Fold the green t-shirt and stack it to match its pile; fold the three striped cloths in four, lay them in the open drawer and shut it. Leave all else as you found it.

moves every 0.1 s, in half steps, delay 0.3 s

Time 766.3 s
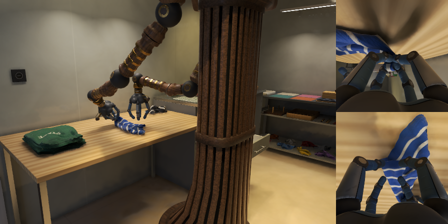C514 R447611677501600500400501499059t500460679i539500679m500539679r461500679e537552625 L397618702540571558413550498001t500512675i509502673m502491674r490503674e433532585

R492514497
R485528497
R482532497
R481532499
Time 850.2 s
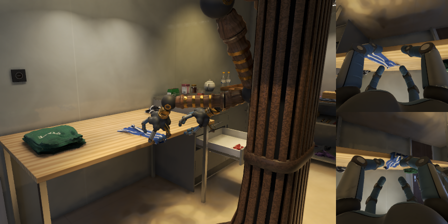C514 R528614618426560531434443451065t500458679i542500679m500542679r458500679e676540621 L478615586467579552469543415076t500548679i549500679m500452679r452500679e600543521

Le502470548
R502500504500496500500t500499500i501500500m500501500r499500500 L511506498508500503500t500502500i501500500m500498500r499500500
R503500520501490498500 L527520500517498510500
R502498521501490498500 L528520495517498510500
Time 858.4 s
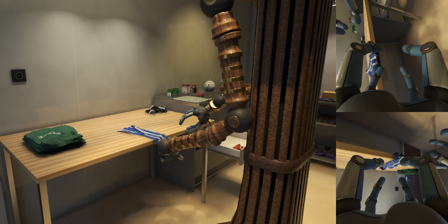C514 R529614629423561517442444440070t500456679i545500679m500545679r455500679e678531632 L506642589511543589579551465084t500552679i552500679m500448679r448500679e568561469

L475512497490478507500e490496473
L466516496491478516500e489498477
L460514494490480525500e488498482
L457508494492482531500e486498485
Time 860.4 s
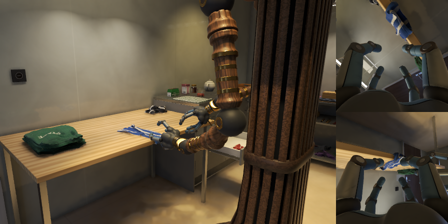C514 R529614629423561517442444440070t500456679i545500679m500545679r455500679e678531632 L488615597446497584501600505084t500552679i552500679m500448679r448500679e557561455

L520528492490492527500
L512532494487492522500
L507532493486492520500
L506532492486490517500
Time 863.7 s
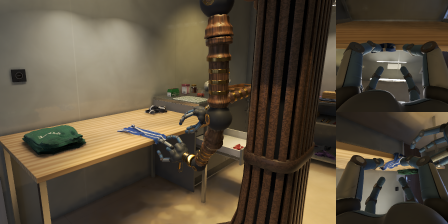C514 R529614629423562517442444440070t500456679i545500679m500545679r455500679e678531632 L494638602432488572443570458087t500554679i554500679m500446679r446500679e551564487

L498498506
hold
L500498497
hold
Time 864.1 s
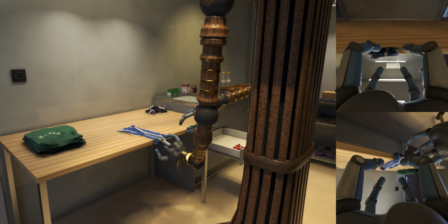C514 R529614629423562517442444440070t500456679i545500679m500545679r455500679e678531632 L491638608429487570444570456089t500555679i555500679m500446679r446500679e541564497

Lt500502499i502500499m500497500r497500500
L498498503498500496500i502500499
L494494505496500495500t500502500i502500500
L492494504495500494500t500503500i503500500m500497500r497500500
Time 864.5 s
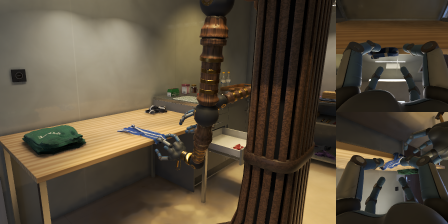C514 R529614629423561517442444440070t500456679i545500679m500545679r455500679e678531632 L491638608429487570444570456089t500555679i555500679m500446679r446500679e541564497

L492494504493500495500t500504500i503500500m500497500r497500500
L491494506493500495500t500504500i504500500m500496500r496500500
L489496505495500494500
L489496509
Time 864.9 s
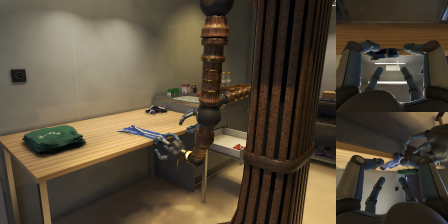C514 R529614629423561517442444440070t500456679i545500679m500545679r455500679e678531632 L490638610429492570447571454095t500557679i557500679m500443679r443500679e544564494

L486496512498500496500
L482496514497500498500
L484498513497500498500
L484500513
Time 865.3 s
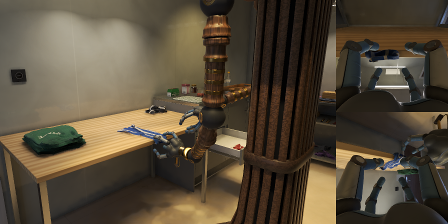C514 R529614629423561517442444440070t500456679i545500679m500545679r455500679e678531632 L488637611429497570449571451101t500561679i560500679m500439679r439500679e546564491

L485498514498500496500
L485498514
L486498510497500498500t500498500i498500500m500502500r502500500
L491500506t500496499i494500499m500506499r506500499
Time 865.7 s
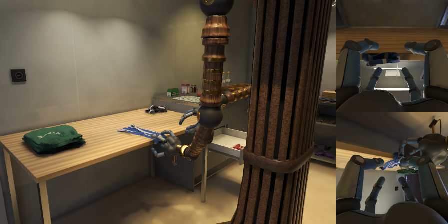C514 R529614629423561517442444440070t500456679i545500679m500545679r455500679e678531632 L484637615428499570450571450102t500561679i561500679m500439679r439500679e544564493

Lt500498500i498500500m500502500r502500500
L500500497t500497500i495500500m500505500r505500500
L500500497t500488498i484500497m500516497r516500497
L498502499t500496500i496500500m500504500r504500500
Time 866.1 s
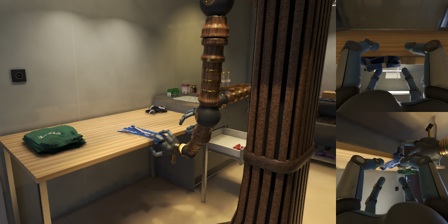C514 R529614629423561517442444440070t500456679i545500679m500545679r455500679e678531632 L481637618428502570452571448100t500560679i560500679m500440679r440500679e542564494

Lt500494499i492500499m500508499r508500499
L501500498t500487497i482500495m500518495r518500495
L501502498t500497501i499500501m500501501r501500501
L500502497t500502501i502500501m500498501r498500501
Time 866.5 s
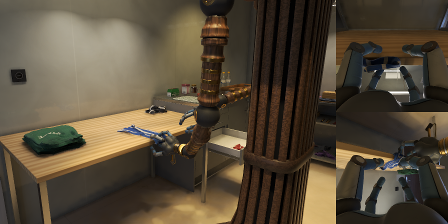C514 R529614629423561517442444440070t500456679i545500679m500545679r455500679e678531632 L481638618428502570452571448079t500550677i548500677m500452677r452500677e542564495

Lt500499501i498500501m500503501r502500501
L500502497t500501501i502500501m500499501r498500501
L501502498498500499500t500494499i493500499m500507499r507500499
L505500493t500501501i504500502m501497501r497501502
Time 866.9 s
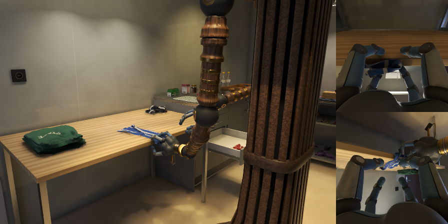C514 R529614629423561517442444440070t500456679i545500679m500545679r455500679e678531632 L481639618429502570452571448071t500546678i544500677m500456677r456500677e541564495

L508498489t500498500i498500500m501503500r503501500
L509498487t500495499i493500498m501509498r508501498
L508498489501500498500t500500501i502500501m501500501r499501501
L509498487500500497500t500501501m501497501
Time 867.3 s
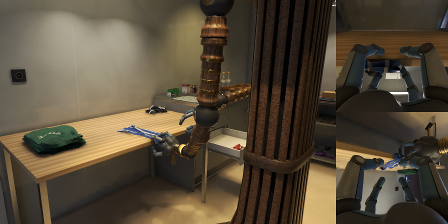C514 R529614629423561517442444440070t500456679i545500679m500545679r455500679e678531632 L481639618429503570452571448067t500544678i541500677m499458678r458499677e541564495

L512500486m502495501r495501501
L510498490
L508496489i500501500m500501500r501500500
L509492487t500496498i494500498m500507498r507500498
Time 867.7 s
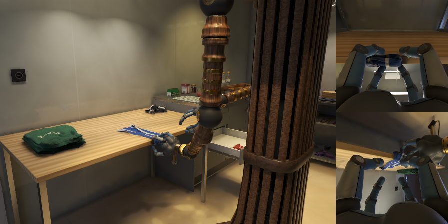C514 R529614629423561517442444440070t500456679i545500679m500545679r455500679e678531632 L483639616429504570453571447066t500543679i542500678m499458679r458500679e545564492

L509488487t500498500i498500500m500502500r502500500
L512488486t500496499i495500499m500505499r505500499
L511488488502500501500t500489496i484500494m500516494r516500494
L506492492t500480491i471500487m500529487r528500487
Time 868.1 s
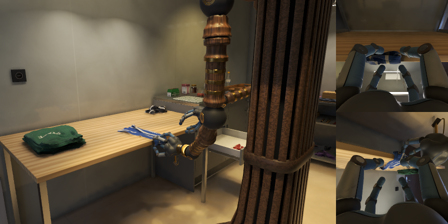C514 R529614629423561517442444440070t500456679i545500679m500545679r455500679e678531632 L485638614429505570453571447066t500543679i543500679m500457679r457500679e548564489

L501496496502500501500r525500488
Lt500493498i490500496m500510496r510500496
Lt500516508i523500511m500478511r478500511
hold
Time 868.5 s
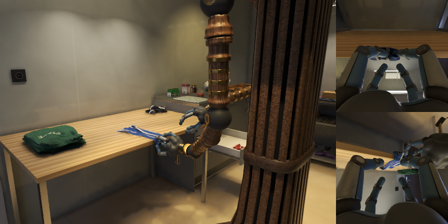C514 R529614629423561517442444440070t500456679i545500679m500545679r455500679e678531632 L487636612429504570453571448038t500531674i527500673m500473673r473500673e552564486

hold
Li508500502
Lm500497500
hold
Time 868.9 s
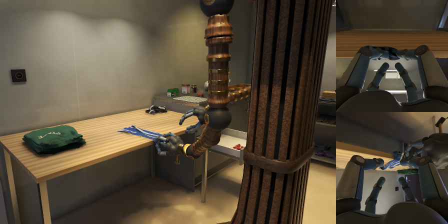C514 R529614629423561517442444440070t500456679i545500679m500545679r455500679e678531632 L487636612429504570453571448047t500536677i532500677m500468677r468500677e552564486

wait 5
L503500500t500503500i503500500m500497500r497500500
L506500502
L506500502t500505500i505500500m500495500r495500500
L506502502t500502500i503500500m500498500r497500500
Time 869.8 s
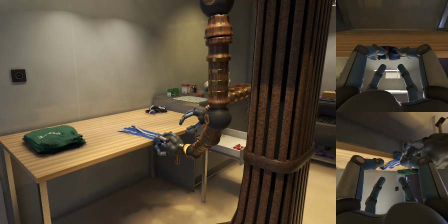C514 R529614629423561517442444440070t500456679i545500679m500545679r455500679e678531632 L487636612429504570452571448060t500540679i540500679m500460679r461500679e552564486

L506502502t500505500i505500500m500495500r495500500
L507502500t500502500i503500500m500497500r497500500
L507502500502500501500t500505500i505500500m500494500r494500500
L506502502t500502500i502500500m500497500r497500500
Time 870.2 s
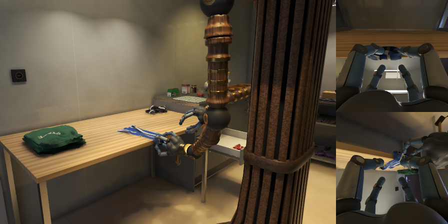C514 R529614629423561517442444440070t500456679i545500679m500545679r455500679e678531632 L489637613429503570452571448069t500544679i544500679m500456679r456500679e551564487

L505500503t500506500i506500500m500494500r494500500
L504500501t500502500i503500500m500498500r498500500
L506502499t500506500i506500500m500494500r494500500
L507502500t500502500i502500500m500498500r498500500
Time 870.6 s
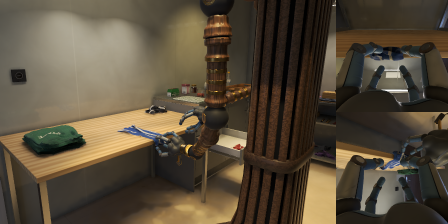C514 R529614629423561517442444440070t500456679i545500679m500545679r455500679e678531632 L490637613429503570452571448076t500548679i548500679m500452679r452500679e549564489

L506502502t500506500i506500500m500494500r494500500
L506500502t500502500i502500500m500498500r498500500
L506500502t500506500i506500500m500494500r494500500
L506502502t500502500i502500500m500498500r498500500
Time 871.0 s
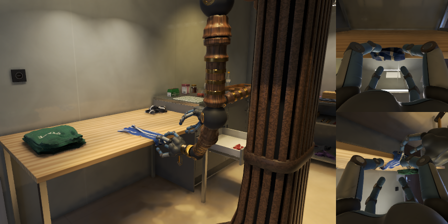C514 R529614629423561517442444440070t500456679i545500679m500545679r455500679e678531632 L491638614429503570452571448088t500554679i553500679m500446679r447500679e548564490

L506502502t500506500i507500500m500493500r493500500
L506500502t500502500i502500500m500498500r498500500
L506500502t500506500i507500500m500493500r493500500
L505502503502500501500t500502500i502500500m500498500r498500500
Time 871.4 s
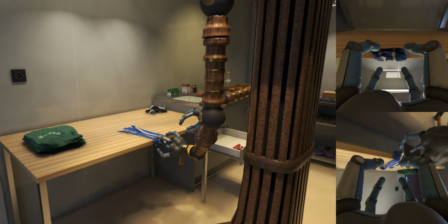C514 R529614629423561517442444440070t500456679i545500679m500545679r455500679e678531632 L493639615429503570452571448097t500559679i558500679m500442679r442500679e547564491

L500502507503500502500t500505500i505500500m500495500r495500500
L492498514505500506500t500502500i502500500m500498500r498500500
L487498515505500506500t500504500i504500500m500496500r496500500
L487498515505500506500t500502500
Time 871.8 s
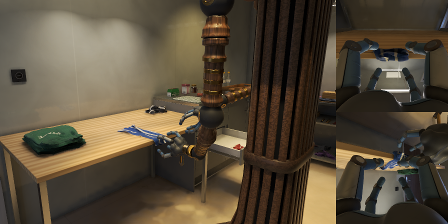C514 R529614629423561517442444440070t500456679i545500679m500545679r455500679e678531632 L494639616428502570452571449107t500564679i563500679m500437679r437500679e545564493

L488500514505500506500t500503500i504500500m500496500r496500500
L488498516507500505500
L488500516507500505500t500503500i503500500m500497500r497500500
L490496515505500506500t500499500i499500500m500501500r500500499
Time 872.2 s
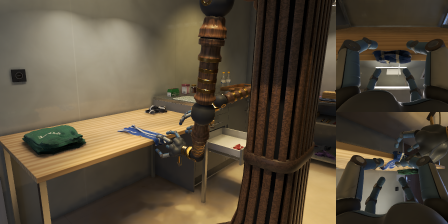C514 R529614629423562517442444440070t500456679i545500679m500545679r455500679e678531632 L492639620429496570448571452113t500567679i566500679m500434679r434500679e538563503

L493492510t500499500i499500500m500501500
L496492502t500497500i497500500m500503500r503500500
L501494496500498500500t500497500i495500500m500505500r505500500
L501494496t500490498i485500498m500515498r515500498
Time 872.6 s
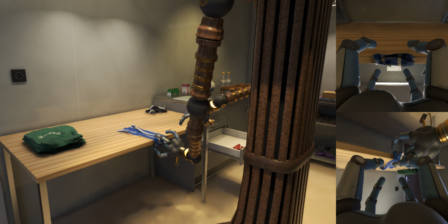C514 R529614629423561517442444440070t500456679i545500679m500545679r455500679e678531632 L490639623429490570445570455118t500569679i569500679m500431679r431500679e536558519

L500494497502500501500t500496500i496500500m500504500r504500500
L500494497t500491499i489500499m500511499r511500499
L501492498t500500501i502500501m500498501r498500501
Lt500499501i501500501m500499501r499500501
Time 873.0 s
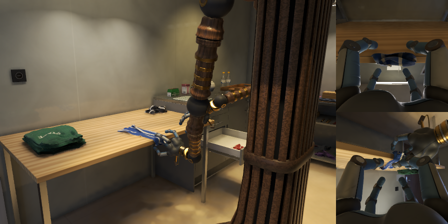C514 R529614629423561517442444440070t500456679i545500679m500545679r455500679e678531632 L489638624429488569445570455107t500564679i563500679m500437679r437500678e535558519

L503496492500500497500t500501501
L505494489498500496500t500499500i501500500m500499500r499500500
L509496487496500495500
L510494490495500497500t500498500i498500500m500502500r502500500e501512454
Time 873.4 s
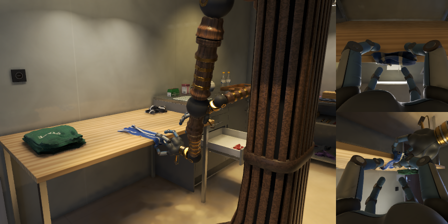C514 R529614629423561517442444440070t500456679i545500679m500545679r455500679e678531632 L489637624429488569444570455096t500559678i557500678m500443678r443500678e535559518

L508494489497502498500t500495499i492500499m500508499r508500499e501508464
L504496488498502499500t500488497i483500496m500517496r517500496e507506473
L504498488498500499500t500480495i472500492m500528492r528500492
L504496491500500497500t500479494i472500490m500528490r528500491
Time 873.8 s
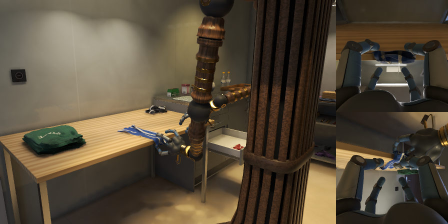C514 R529614629423561517442444440070t500456679i545500679m500545679r455500679e678531632 L491636622428493569447571453098t500559679i559500679m500441679r441500679e535562507

L501494491t500487497i483500495m500517495r517500495
L499494492498500499500t500495500i495500500m500505500r505500500
L499496492t500503502i506500504m500494504r494500504
L499496492t500509504i514500506m500486506r486500506
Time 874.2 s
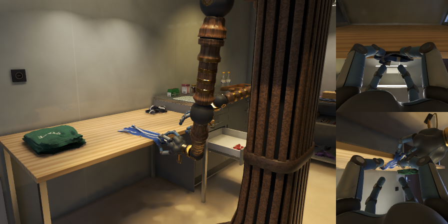C514 R529614629423561517442444440070t500456679i545500679m500545679r455500679e678531632 L492636621429495570448571452053t500539674i534500672m500466672r466500672e538563501

L499494492500500500500t500512505i518500507m500482507r482500507
L499496492498500499500t500507504i512500505m500488505r488500505
L497494493
L497496493t500498501i499500501m500501501r501500501
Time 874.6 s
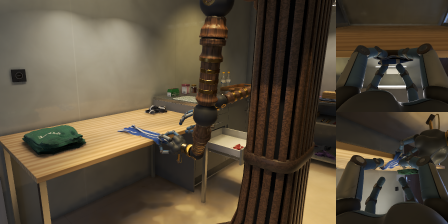C514 R529614629423561517442444440070t500456679i545500679m500545679r455500679e678531632 L492635619429496570449571451051t500538675i533500674m500467674r467500674e540564497

L497496493t500495498i494500498m500506498r507500498
L496494492t500486495i480500493m500520493r520500493
L496494492t500476490i467500485m500533485r533500485
L499496492t500474487i463500480m500536480r536500480
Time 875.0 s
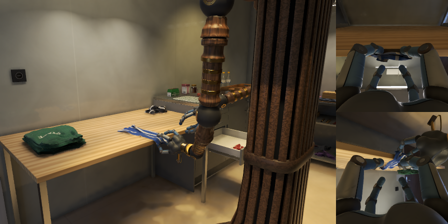C514 R529614629423561517442444440070t500456679i545500679m500545679r455500679e678531632 L491635618429497570449571451069t500545679i545500679m500455679r455500679e543564494

L499496492t500480490i473500485m500527485r527500485
L496496492501500498500t500491498i489500497m500511497r510500497
L496496492t500499503i497498503m502502503r500500504
L497496493498500499500t500502504i501498504m502499504r497500505
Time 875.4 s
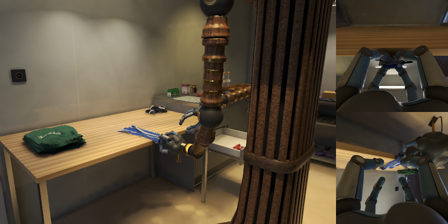C514 R529614629423561517442444440070t500456679i545500679m500545679r455500679e678531632 L491634617429497570449570451017t500522670i515500666m500485666r485500666e545564492

Lt500503504i503498504m502497504r495500506
Lt500504504i506498504m502495504r493500506
Lt500504504i507499505m501494505r492500506
Lt500504503i507499504m501494504r493500504
